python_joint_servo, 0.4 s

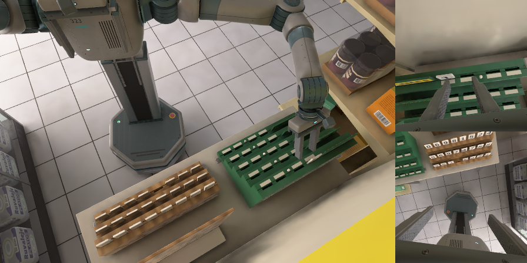R joints 133 10 -80 101 -44 96 -82, 358 53 643, 0 0 -100, 0 -100 0, 128. L joints 72 82 -69 93 74 -71 33, 603 674 310, 41 15 -90, 35 -94 0, 51. Torso joints 829. Base. Camera 867 236 1150, -42 7 -90, 14 99 1
right.servo_j([2.327, 0.175, -1.392, 1.765, -0.774, 1.682, -1.434])
right.gripper.move(0.128)
left.servo_j([1.256, 1.438, -1.207, 1.628, 1.288, -1.235, 0.572])
left.gripper.move(0.051)
torso.move(0.829)
base.move(0.000, 0.000, 0.000)

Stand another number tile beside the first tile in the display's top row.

right.servo_j([2.327, 0.174, -1.392, 1.765, -0.774, 1.681, -1.434])
left.servo_j([1.261, 1.357, -1.277, 1.872, 1.152, -1.288, 0.909])
